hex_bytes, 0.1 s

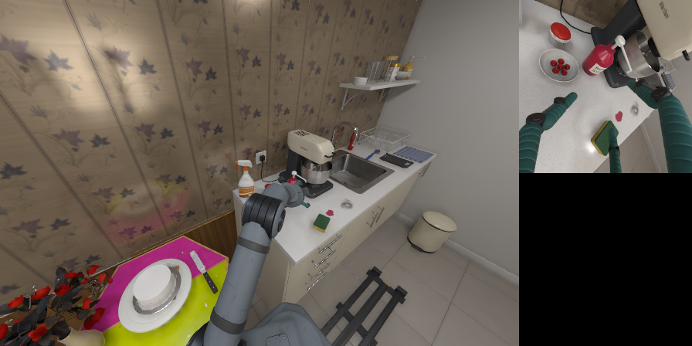R 204 590 694, 37 61 70, 20 -79 58, 110. Base. Camera 1666, 0 54 84, 100 0 0

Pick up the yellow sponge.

6C67978578087C4863247800800800
